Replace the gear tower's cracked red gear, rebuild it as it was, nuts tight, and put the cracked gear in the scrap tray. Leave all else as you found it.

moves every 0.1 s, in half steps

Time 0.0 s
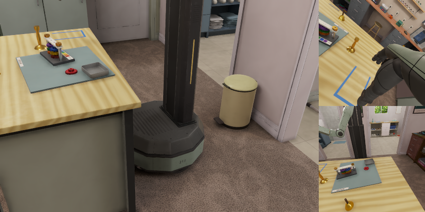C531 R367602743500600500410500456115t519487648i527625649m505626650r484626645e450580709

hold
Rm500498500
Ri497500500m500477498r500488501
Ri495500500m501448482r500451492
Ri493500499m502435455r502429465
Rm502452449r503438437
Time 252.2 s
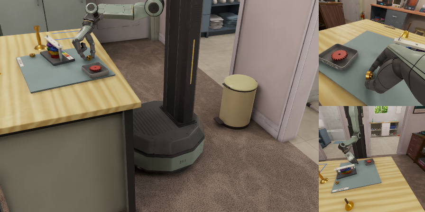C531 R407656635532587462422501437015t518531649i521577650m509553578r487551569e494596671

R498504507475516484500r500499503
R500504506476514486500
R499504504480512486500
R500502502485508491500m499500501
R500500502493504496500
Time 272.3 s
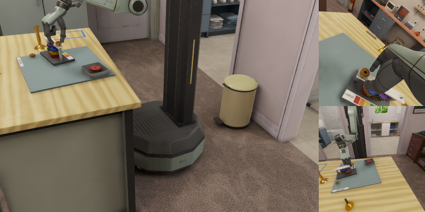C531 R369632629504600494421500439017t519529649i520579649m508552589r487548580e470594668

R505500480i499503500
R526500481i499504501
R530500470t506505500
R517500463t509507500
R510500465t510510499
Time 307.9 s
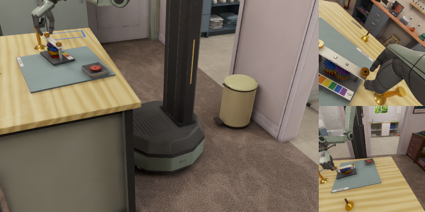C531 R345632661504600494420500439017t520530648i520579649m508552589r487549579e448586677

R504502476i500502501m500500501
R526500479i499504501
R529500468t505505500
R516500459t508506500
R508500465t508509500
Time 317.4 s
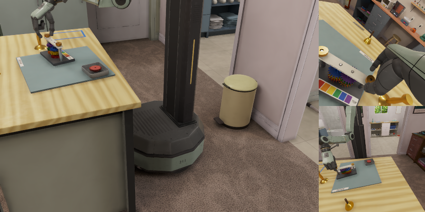C531 R348633654504600494420500440026t518522649i520582650m508552590r487549580e452588674

R523500502t505513499
R544500543
R529500540t499501500
R497498519t497497500
R478500518t497496500
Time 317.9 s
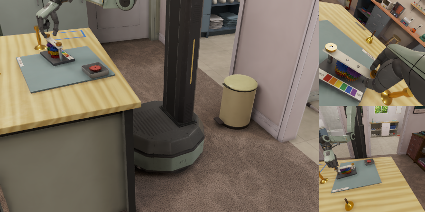C531 R354633658504600494421499439016t522534648i521585650m508552590r487549580e457590675

R476500529t498497500
R489500540i499495499
R501500537
R489500507i500492499
R476500477i500491499
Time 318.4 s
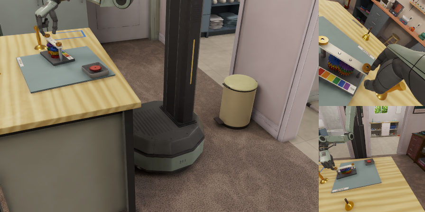C531 R350633665504600494420500440019t520530648i520584650m508552590r487549580e453588678

R487500464
R510500467i500499500
R514498482i500503500
R507498494
hold
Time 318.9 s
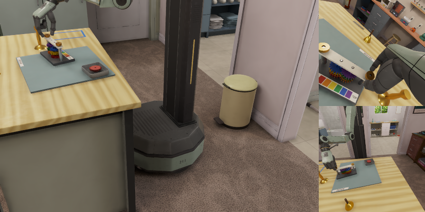C531 R350633659504600494420500440017t520530648i520581650m508552590r487549580e453589675

hold
hold
hold
Rt500503500i500498500
Rt500504500i500497500
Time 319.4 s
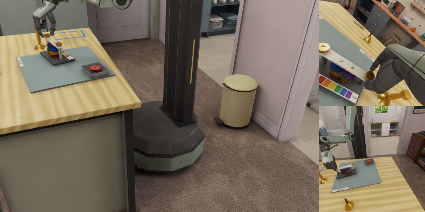C531 R350633659504600494420500440017t520531648i520582650m508552590r487549580e453589675

hold
Rt499499500i500497500
Ri500497500
hold
Rt500503500i500499500
Rt501510498i501492498m500500497r500500497
Rt501516496i502486496m500499496r500500496
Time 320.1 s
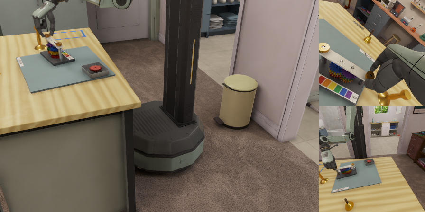C531 R350633659504600494420500440013t520533648i521578650m508552588r487549578e453589676

Rt501517495i502484495
Rt501517495i502484495m500500496r500500496
Rt502517496m500500496
Rm500500496r500500497
Rm500500496r500501497
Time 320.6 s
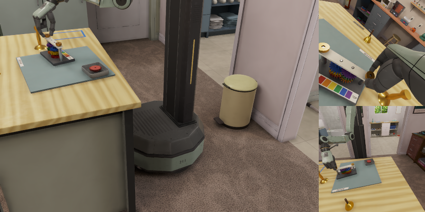C531 R350633659504600494420500440011t519534648i521577649m509552582r487549573e453589676

hold
R500500500500508500500m500500496r500501497
R500500500500520500500
R500500500500530500500m500501497r500501497
R500500500500532500500
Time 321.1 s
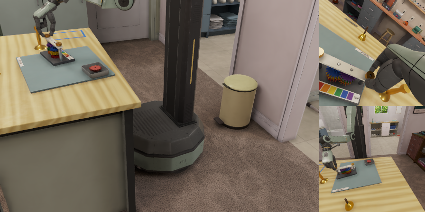C531 R350633659504600493411500454011t519534648i521577649m509553577r487550569e456590674

R500500500500532500500
R500500500500532500500m500501499r500501499
R502500500500534502500
R500500500502534501500
R500500500502524500500
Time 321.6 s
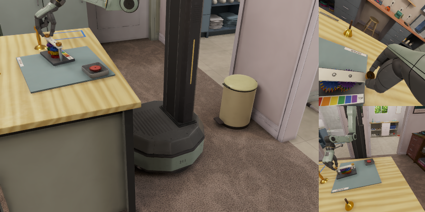C531 R350633658501600493402500483012t518534648i521577649m509554576r487551568e462592672

R500500500500512500500
hold
hold
R500500500500498500500t504513497i502488497
Rt501504499i500496499
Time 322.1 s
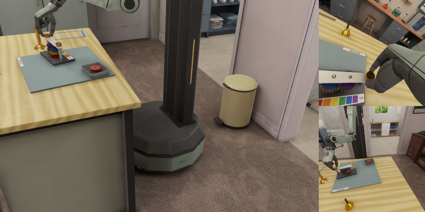C531 R350633658501600493401500485012t517534648i521577649m509554576r487551568e463592672

R500498502t500499500i500501500
R500498500
R503500497500488500500t500499500
R504500493500474500500t500499500i500501500
R506500492500468500500t500498500i500501500
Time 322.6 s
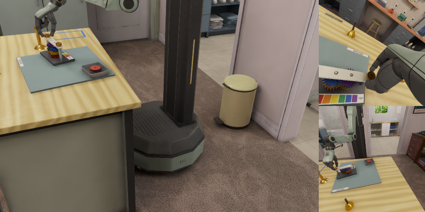C531 R350633658502600493404500472016t517532648i520580650m509554576r487551568e462592672

R506500492500468500500i500501500
R506500492500468500500
R506500490500468500500t501498500m500499503r500499502
R506500490500468500500t502499500m500499507r500498506
R507500496500470498500i500501500m500498509r500497508
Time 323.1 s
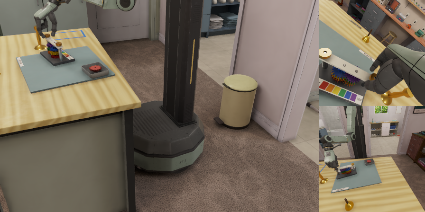C531 R352633655503600495416500446018t518530648i520581650m509553579r487550570e458590674

R515500509500482498500m499499508r500498508
R518500520t501500500m499500503r500499506
R505500519m500500503r500500504
R487500514m500500503
R478500520500500500500i499498500m500500503
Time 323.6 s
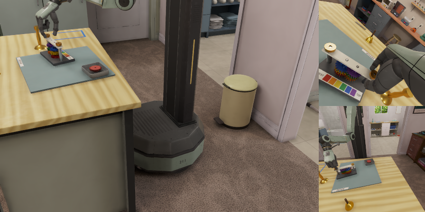C531 R353633658504600494421500439019t519530648i521585650m508552588r487548579e456590675

R479500532m500501502
R491500537i498495499
R498500532i499493499
R470500495i500491498
R442500459i500491498
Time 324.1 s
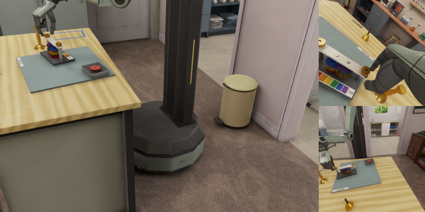C531 R346633662504600494420500440018t519530648i520581650m508552589r487548579e451588677

R465500459i500497499
R507500478i499501500
R528498479t503504500i500502501
R530500470t506505500i500502501
R519502460t510506500
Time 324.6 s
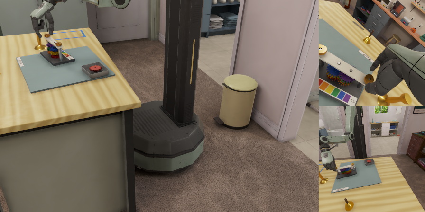C531 R348633656504600495420500439026t515522649i520582650m508552589r487548579e451588675

R507500463t511510500
R523500502t507513499
R546500542t502509499
R529500542t498501500
R495498522t496497500
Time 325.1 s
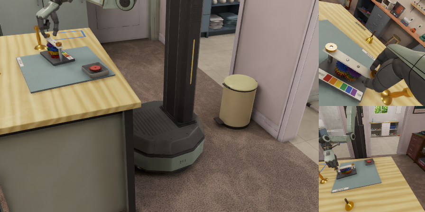C531 R354633658504600494421499439016t523534649i521585651m508552589r487548579e457590675

R478500518t496496500
R476500529
R491502539t499498500i499495499
R501500537i499494499
R489498507i500492498
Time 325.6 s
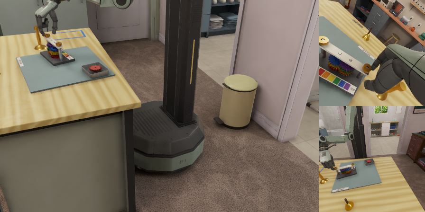C531 R350633665504600494420500440021t520530649i519587651m508552589r487548579e454589678

R476500477i500492498
R489500464i500495499
R510500467i500499500
R514500482i500502501
hold
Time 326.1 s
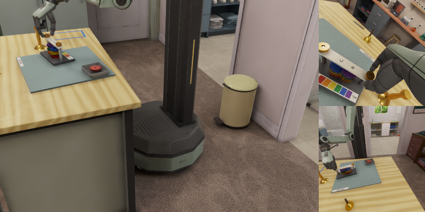C531 R350633659504600495420500440018t519530649i520581650m508552589r487548579e453589675

Ri500502501
hold
hold
hold
Rt500504500i500495500
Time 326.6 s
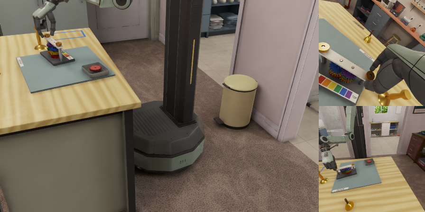C531 R350633659504600494420500440019t519530649i520582650m508552589r487548579e453589675

Rt500505500i500494500
Rt500505500i500494500
Rt500501500i500498499
Rt500506499i501492498m500500499r500500499
Rt501513497i502486496m500500496r500500497
Rt501518495i503481495r500500496
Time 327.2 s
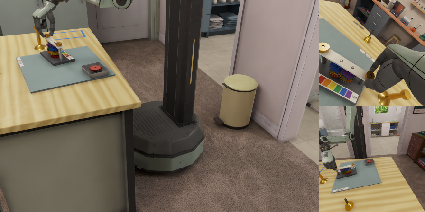C531 R350633659504600494420500440012t520534649i521577650m508553587r487548577e453589675

Rm500500496
Rt502518495i503481494m500500496r500500497
Rm500500496r500500497
Rm500500496r500500497
Rm500500496r500501497
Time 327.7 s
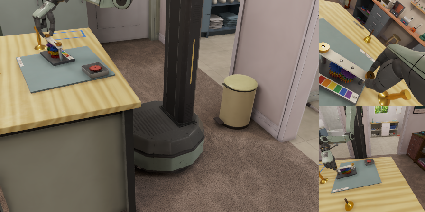C531 R350633659504600494420500440012t519534649i521577650m508553581r487549573e453589675

Rm500500496r500501497
R500498500500508500500
R500498500500522500500m500501497r500501497
R502500500500530500500
R502500501500532500500
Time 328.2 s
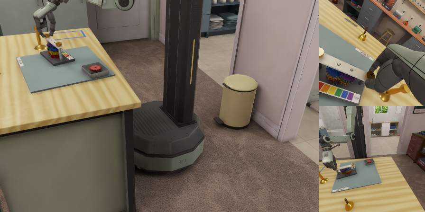C531 R350633658503600494411500454012t517534648i521577650m508554576r487550568e456590674

R500498502500532500500r500502499
R500500502500534500500
R500498502500526502500
R500498502502512501500t506518495
hold
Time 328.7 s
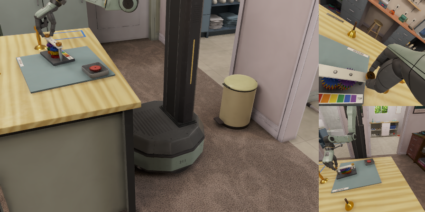C531 R350633658502600493404500473012t516534648i521576650m508554576r487552568e461592672

Rt507518495
hold
Rt504509498i501491498
R501500504500500500500t499500500i500499500
Rt499499500i500501500
R500498502
R500492502t500499500i500500499
R500480500t500499500i500500499
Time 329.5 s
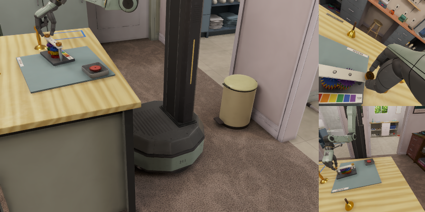C531 R350632659502600493404500473015t517532649i521579650m508554576r487552568e461592672

R511464501t500495500i499504500m500500501r500500501
R532448504t501492500i498508500m500499506r500498505
R553448507t502490500i499511500m500500507r500499506
R570458509t502489500i499511500m500500507r500499506
R566474508500500498500t502489500i500511500m499500507r500499506
